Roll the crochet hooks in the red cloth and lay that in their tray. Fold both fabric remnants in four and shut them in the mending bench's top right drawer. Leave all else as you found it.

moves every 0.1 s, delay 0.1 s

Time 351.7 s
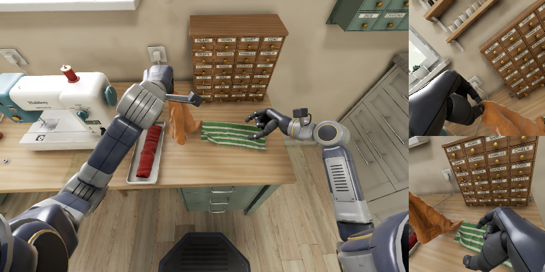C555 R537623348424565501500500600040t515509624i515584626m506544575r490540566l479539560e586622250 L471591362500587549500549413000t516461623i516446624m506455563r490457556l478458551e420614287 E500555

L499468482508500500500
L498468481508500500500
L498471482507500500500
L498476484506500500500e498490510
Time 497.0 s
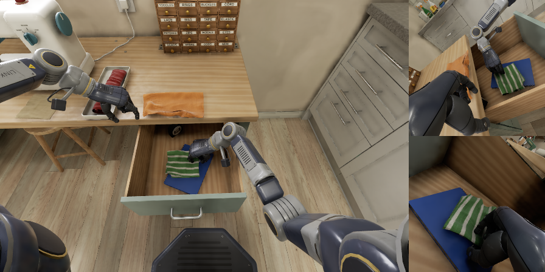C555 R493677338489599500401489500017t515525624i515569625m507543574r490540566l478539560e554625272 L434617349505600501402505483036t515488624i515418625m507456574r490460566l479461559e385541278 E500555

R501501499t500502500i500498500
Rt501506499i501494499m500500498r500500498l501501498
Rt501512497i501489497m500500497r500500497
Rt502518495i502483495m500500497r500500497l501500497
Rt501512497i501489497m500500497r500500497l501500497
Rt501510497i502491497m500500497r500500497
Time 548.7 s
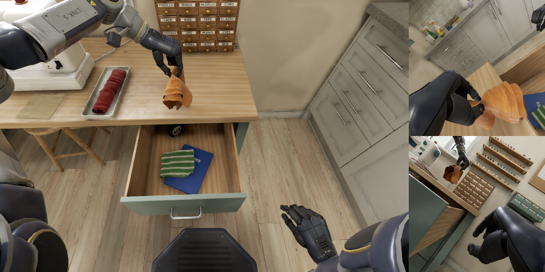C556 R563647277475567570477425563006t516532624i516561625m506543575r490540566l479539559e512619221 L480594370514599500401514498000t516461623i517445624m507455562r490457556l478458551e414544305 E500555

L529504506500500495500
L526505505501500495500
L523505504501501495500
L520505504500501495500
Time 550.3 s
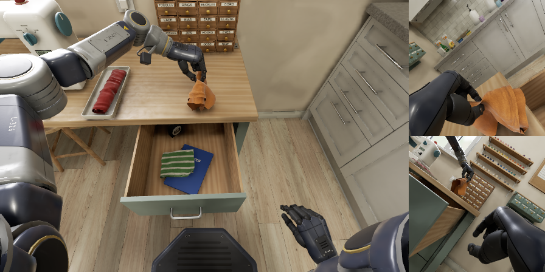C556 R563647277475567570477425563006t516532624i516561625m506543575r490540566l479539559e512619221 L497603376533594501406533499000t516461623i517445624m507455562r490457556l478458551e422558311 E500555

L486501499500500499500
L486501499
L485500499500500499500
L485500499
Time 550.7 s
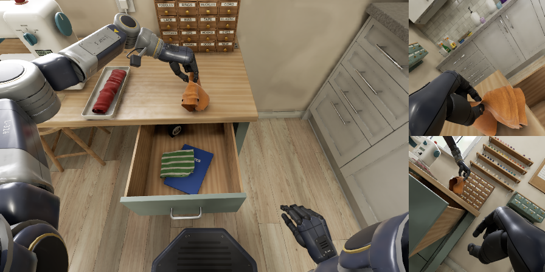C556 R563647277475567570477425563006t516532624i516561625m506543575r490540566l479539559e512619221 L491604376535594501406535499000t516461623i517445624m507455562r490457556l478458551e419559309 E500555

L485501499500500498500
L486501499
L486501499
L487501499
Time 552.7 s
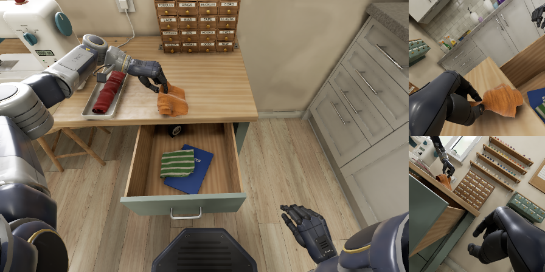C556 R563647277475567570477425563006t516532624i516561625m506543575r490540566l479539559e512619221 L463617377537593500407537499000t516461623i517445624m507455562r490457556l478458551e412568305 E500555

L493510499
L493510499
L493509499
L495507499
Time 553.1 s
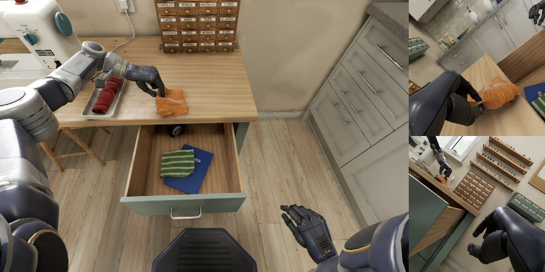C556 R563647277475567570477425563006t516532624i516561625m506543575r490540566l479539559e512619221 L460622377537593500407537499000t516461623i517445624m507455562r490457556l478458551e413571306 E500555

L497505499
L498503499
L499501499
hold
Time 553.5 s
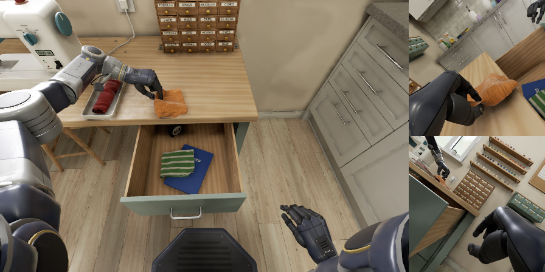C556 R563647277475567570477425563006t516532624i516561625m506543575r490540566l479539559e512619221 L458625377537593500407537499000t516461623i517445624m507455562r490457556l478458551e414572306 E500555

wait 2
L500499499t501485495
Lt501486495i502513495
L500499499t500491497i501508497m500500502r500501502l500501501
L499499498t500502500i500499500m500501507r500502507l500501503
Lt500511501i499491501m500502508r500502506l501503506
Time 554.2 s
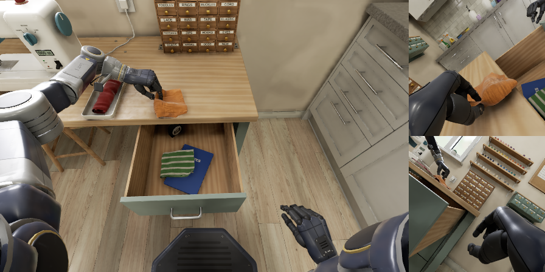C556 R563647277475567570477425563006t516532624i516561625m506543575r490540566l479539559e512619221 L458625377537593500407537499000t516461623i516444624m507455563r490458557l478459551e414572306 E500555

L499499499t500509501i499492501m499501508l501502507
Lt500513501i499488501r500500502
L500499499r500500502
Lt500505500m500500502r500500502
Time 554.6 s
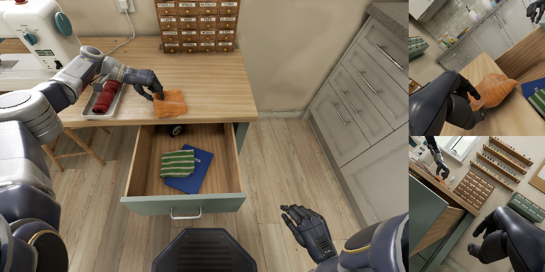C556 R563647277475567570477425563006t516532624i516561625m506543575r490540566l479539559e512619221 L457625377537593500407537499013t515473624i515434625m506457573r490459563l479461559e414572306 E500555

Lr500500502
Lr500500502
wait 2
L499499499500500501500
L498498498
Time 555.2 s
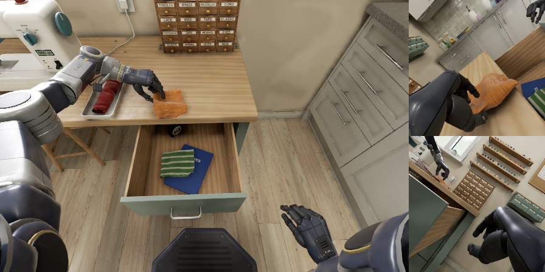C556 R563647277475567570477425563006t516532624i516561625m506543575r490540566l479539559e512619221 L457625377537593500407537499017t515476624i515430625m506457574r490459566l479461559e414572306 E500555

L497497498500500502500
L496496498500500504500
L495495498500500505500
L495494498500500505500
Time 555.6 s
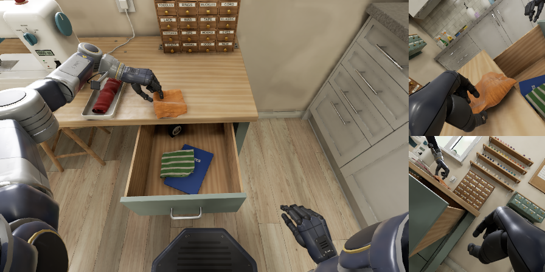C556 R563647277475567570477425563006t516532624i516561625m506543575r490540566l479539559e512619221 L455624376533594500406533499017t515476624i515430625m506457574r490459566l479461559e413571305 E500555

L497492498500500505500e497487500
L499491498500499505500
L500490497500500505500
L500489496500500505500
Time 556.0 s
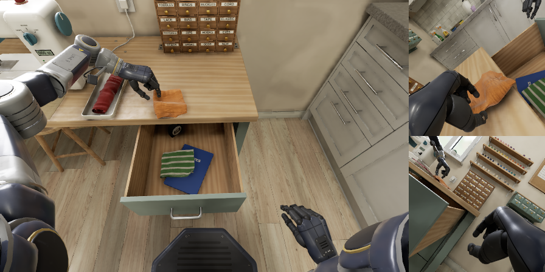C556 R563647277475567570477425563006t516532624i516561625m506543575r490540566l479539559e512619221 L453621376526597500403526499017t515476624i515430625m506457574r490459566l479461559e410566305 E500555

L500487496500500505500
L501486496500500505500
L501485496500500505500
L501486496500500505500
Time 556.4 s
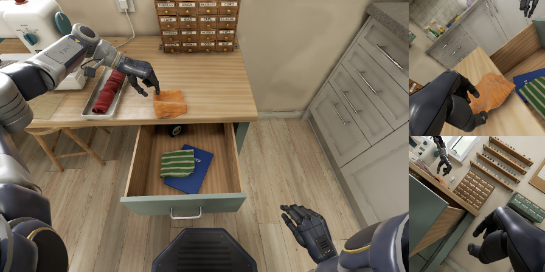C556 R563647277475567570477425563006t516532624i516561625m506543575r490540566l479539559e512619221 L453616375519598500402519499017t515476624i515430625m506457574r490459566l479461559e408560303 E500555

L501489496
L501493497500500502500
L501496498
hold
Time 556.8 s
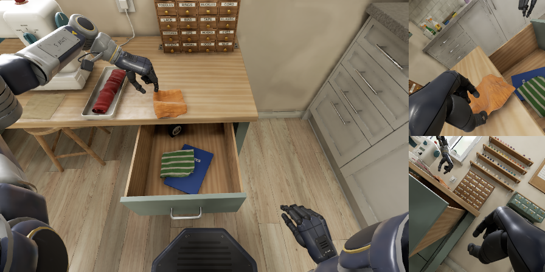C556 R563647277475567570477425563006t516532624i516561625m506543575r490540566l479539559e512619221 L453612373514599500401514499017t515476624i515430625m506457574r490459566l479461559e407556303 E500555

hold
hold
L501502498500498501500t500501500
L502504498500497501500t500502500i500499500
L502507497500495501500
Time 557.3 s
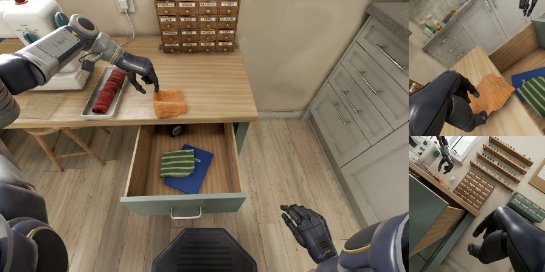C556 R563647277475567570477425563006t516532624i516561625m506543575r490540566l479539559e512619221 L453613373513599500401513497018t515476624i515430625m506457574r490459566l479461559e407555302 E500555

L503510497500492502500t500503500i500497500
L504512496500491503500
L504512496500491503500
L503511497500493502500
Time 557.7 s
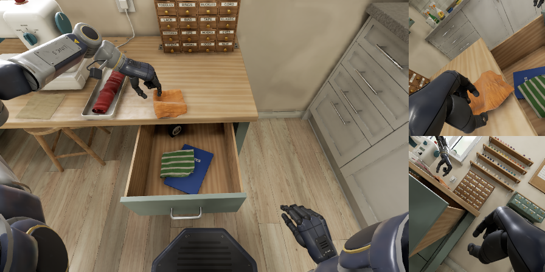C556 R563647277475567570477425563006t516532624i516561625m506543575r490540566l479539559e512619221 L454617372510599501402510486022t515479624i515427625m506457574r490459566l479461559e403555299 E500555

L501511499500496501500
L501510499
L501509499500499500500
L501508499
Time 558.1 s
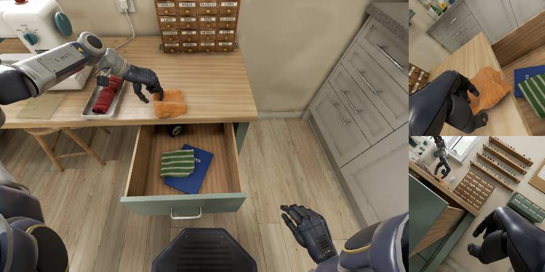C556 R563647277475567570477425563006t516532624i516561625m506543575r490540566l479539559e512619221 L455622372509600501402509480022t515479624i515427625m506457574r490459566l479461559e402556298 E500555

L501508498
L501506499
L501504499
L501503499
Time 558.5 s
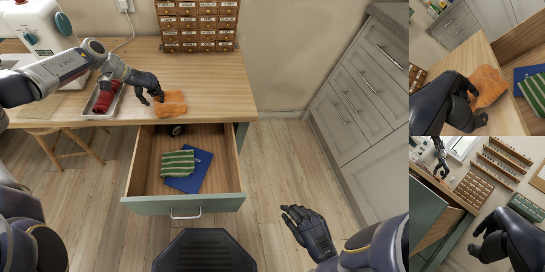C556 R563647277475567570477425563006t516532624i516561625m506543575r490540566l479539559e512619221 L455625372509600501402509480022t515479624i515427625m506457574r490459566l479461559e402558298 E500555

hold
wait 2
L501500499
hold
L500501499
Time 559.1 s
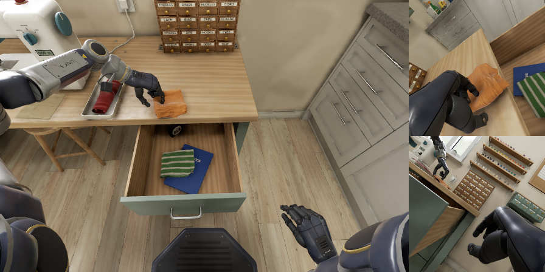C556 R563647277475567570477425563006t516532624i516561625m506543575r490540566l479539559e512619221 L455626372509600501402509480022t515479624i515427625m506457574r490459566l479461559e402559299 E500555

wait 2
L501500499
hold
L501501499
hold
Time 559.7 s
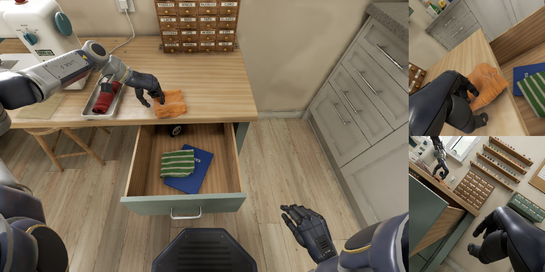C556 R563647277475567570477425563006t516532624i516561625m506543575r490540566l479539559e512619221 L455627372509600501402509480022t515479624i515427625m506457574r490459566l479461559e402559299 E500555

hold
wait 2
L501500499
L501501499
L501501499
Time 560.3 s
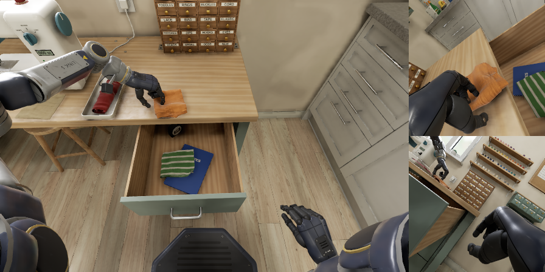C556 R563647277475567570477425563006t516532624i516561625m506543575r490540566l479539559e512619221 L455628372509600501402509480022t515479624i515427625m506457574r490459566l479461559e402559299 E500555

L501501500
L501501500
L500501499
hold
L500501499
Lt500501501
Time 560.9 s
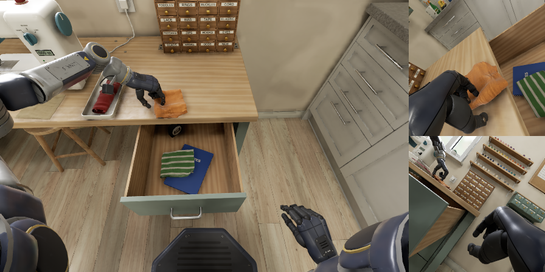C556 R563647277475567570477425563006t516532624i516561625m506543575r490540566l479539559e512619221 L455628372509600501402509480022t515479624i515427625m506457574r490459566l479461559e402560299 E500555

Lt500502501
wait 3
Lt499501500
Lt500498500i500502500
Lt500492499i500508499m500500498r500500499l500499499
Lt501486497i501513497m500500497r500500497l501500497
Lt501480495i502518495m500500497l501499497
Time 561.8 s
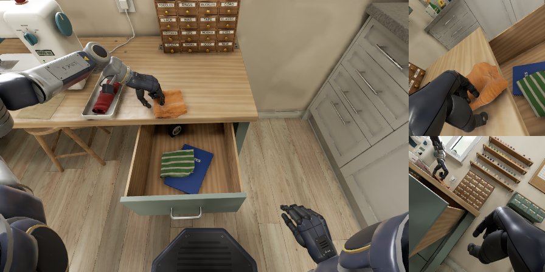C556 R563647278475567570477425563006t516532624i516561625m506543575r490540566l479539559e512619221 L455628372508600501402508480016t515475624i515432625m506457573r490459565l478461559e402560299 E500555

L501501499t501484496i502514496m500500497r500500497
Lt499510503i498490503m500500502r500500502l500500502
L501500499t499509503i498492503m500500504r500500503l500501503
L501501499t500502501i500499501m500500501r500500501l500500501
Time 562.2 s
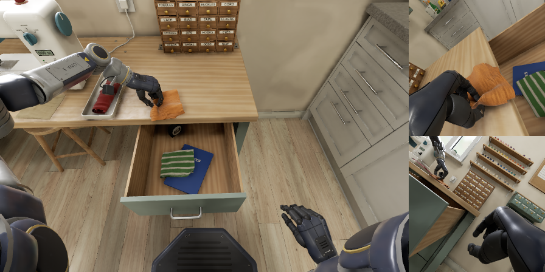C556 R563647277475567570477425563006t516532624i516561625m506543575r490540566l479539559e512619221 L455629372509600501402509480003t516466623i516439624m506457572r490460564l479461557e402560299 E500555

Lt500495499i501507499m500500497r500500497l500500497
Lt500497500i500504500r500500497l501500497
Lt500497500i500503500m500500497r500500497l501499498
Lt500500501i500501500m500500497r500500497l500499498
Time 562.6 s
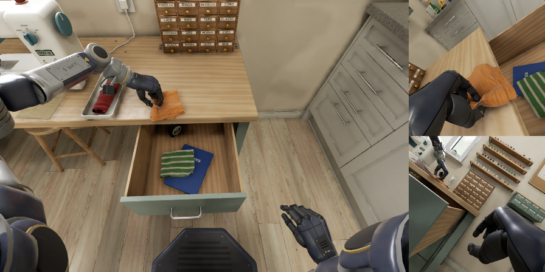C556 R563647278475567570477425563006t516532624i516561625m506543575r490540566l479539559e512619221 L455629372509600501402509480001t516464623i516441624m506457570r490460562l479461556e402560299 E500555

Lt500498500i500503500m500500497
Lt500499500i500501500m500499498r500499498l500499498
Lt499500500l500500499
Lt500502500i500499500m500500502r500500502l500500502
Lt499504501i499497501m500499504r500502504l500501504
Lt499505501i499497501m500500505r500501506l500501503
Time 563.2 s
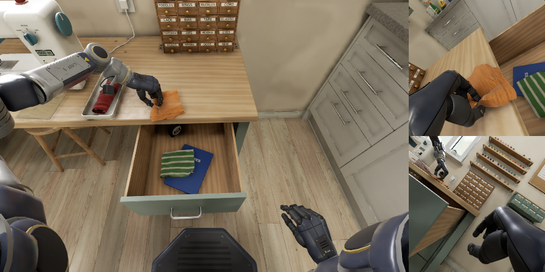C556 R563647278475567570477425563006t516532624i516561625m506543575r490540566l479539559e512619221 L455629372509600501402509480000t515464623i516441624m507456567r490459560l478460554e402560299 E500555

Li499496501m500499504
Lt499506501i499496501r500500502l500500502
Li499495501m500500502r500500501
Lt499506502
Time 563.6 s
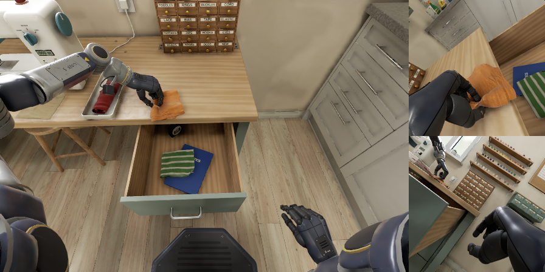C556 R563647278475567570477425563006t516532624i516561625m506543575r490540566l479539559e512619221 L455629372509600501403509480004t515466623i516440625m507456572r490460565l478461558e402560299 E500555

Lt500504502i500498501l501500501
Lt500501501i500501500
L499502499t501492498i502510498m500501499r500499499l501500499
L500501499t502484495i503517494m500500497r500500497l500500497
Lt502482493i503519493
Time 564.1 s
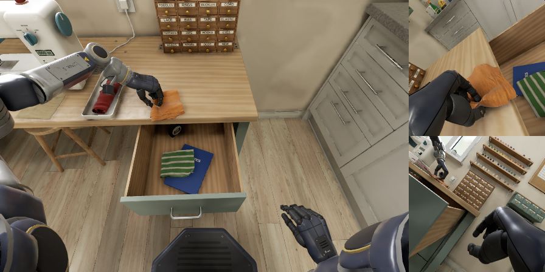C556 R563647278475567570477425563006t516532624i516561625m506543575r490540566l479539559e512619221 L455629372509600501402509480000t516463623i516443625m507456573r490460565l479460558e402560299 E500555

L500500499t501485494m500500497r500500497l500500498
L500500499t501485494m500500497r500500497l501499498
Lm500500497l501499498
Lt501484494m500500497r500500497l500499498
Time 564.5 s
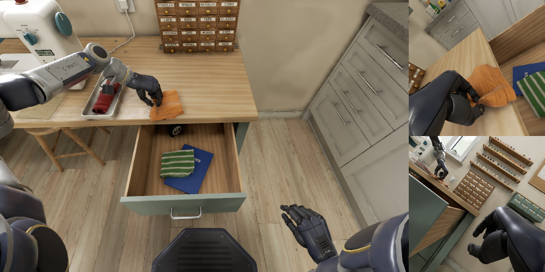C556 R563647277475567570477425563006t516532624i516561625m506543575r490540566l479539559e512619221 L455629372509600501402509480000t516461623i516445624m507456569r491460561l479460555e402560299 E500555

Li503515494m500500497l500500498
L501501499m500500497r500499497l500500498
Lm500500497l500499498
L501501499m500500497
Lm500499498r499499499l500499499
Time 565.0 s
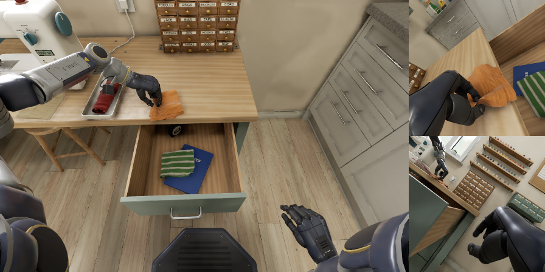C556 R563647277475567570477425563006t516532624i516561625m506543575r490540566l479539559e512619221 L455629372509600502403509480000t516461623i518445624m507456565r491459558l479459552e402560299 E500555

Lr499499499
hold
Lr500499499
hold
L501500499r500498499
L501499499
L501498499
L501495499
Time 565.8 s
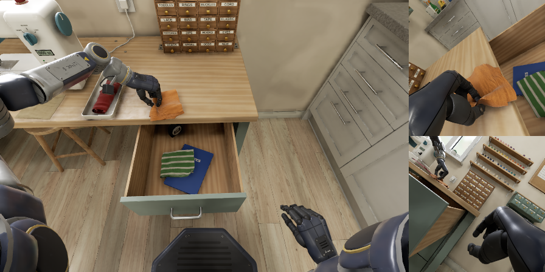C556 R563647277475567570477425563006t516532624i516561625m506543575r490540566l479539559e512619221 L455628372509600501402509480000t517462623i518445624m507455563r490457556l478458551e402560299 E500555

L501493499
L501491499
L501490498
L501489498
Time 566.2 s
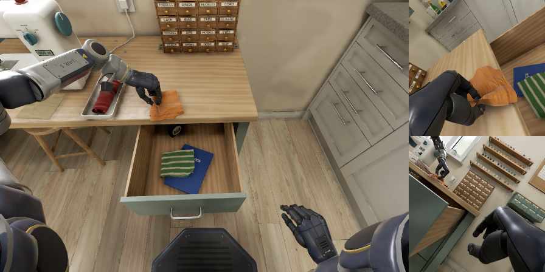C556 R563647277475567570477425563006t516532624i516561625m506543575r490540566l479539559e512619221 L455626372509600501402509480000t517461623i518445624m507455563r490457556l478458551e402559299 E500555

L502489499
L503489499500501501500
L505488499500502501500
L506486499500502501500
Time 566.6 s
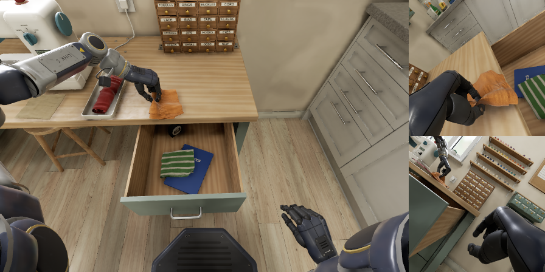C556 R563647277475567570477425563006t516532624i516561625m506543575r490540566l479539559e512619221 L456621372508600501402508481000t517461623i518445624m507455563r490457556l478458551e402556298 E500555

L508485499500502501500
L510484498500502502500
L512483498500503502500
L512483499
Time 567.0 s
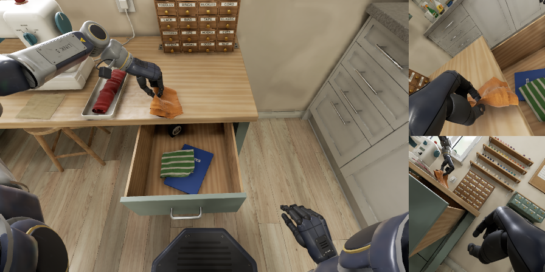C556 R563647277475567570477425563006t516532624i516561625m506543575r490540566l479539559e512619221 L459615371506600501402506484000t517461623i518445624m507455563r490457556l478458551e403552299 E500555

L512483499500502501500
L511483498500502501500
L510483498500503502500
L509483498500503502500
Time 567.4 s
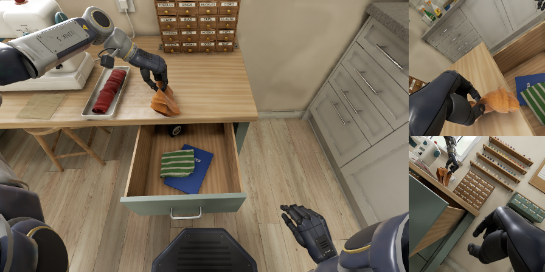C556 R563647277475567570477425563006t516532624i516561625m506543575r490540566l479539559e512619221 L464608371504600501401504487000t517461623i518445624m507455563r490457556l478458551e406547301 E500555

L507484497500503501500
L505484495500503501500
L505484493500503501500
L505483492500503501500
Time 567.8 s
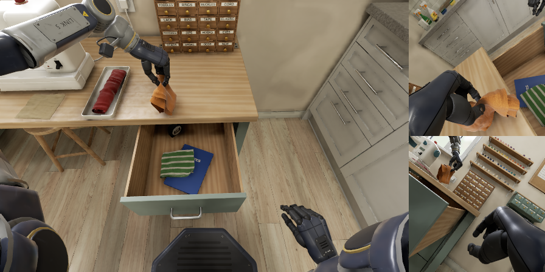C556 R563647277475567570477425563006t516532624i516561625m506543575r490540566l479539559e512619221 L467601370502600501400502492000t517461623i518445624m507455563r490457556l478458551e408543301 E500555

L504485492500503502500
L503487492500503502500
L502490493500503501500
L501492495
